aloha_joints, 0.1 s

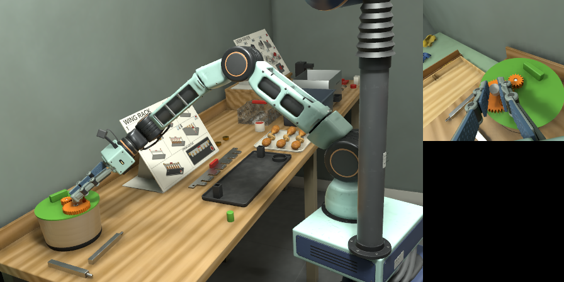R joints -8 48 14 80 73 36 68, 681 390 163, 32 79 -52, 93 -37 1, 20. Torso joints 340. Base. Camera -450 952 714, 67 -66 -34, -73 -68 -9
[-0.133, 0.841, 0.247, 1.401, 1.277, 0.624, 1.193, 0.14, 0.340, 0.000, 0.000, 0.000]

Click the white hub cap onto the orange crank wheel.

[-0.145, 0.844, 0.238, 1.390, 1.264, 0.623, 1.214, 0.00, 0.340, 0.000, 0.000, 0.000]
